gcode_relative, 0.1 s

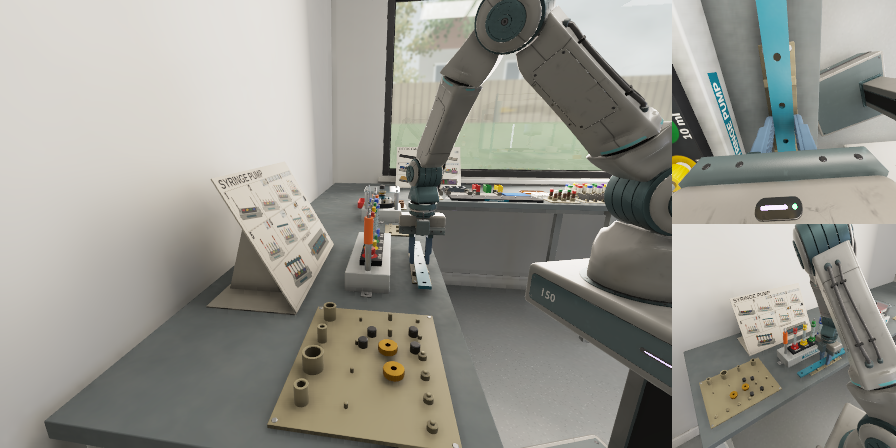R 327 -317 27, 0 1 -100, -94 34 1, 27. Camera 679 421 338, -17 -95 -26, -98 18 -1

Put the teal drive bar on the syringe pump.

G91 G1 X0.0 Y-0.2 Z10.6 A0.0 B0.0 C0.0 S1.0
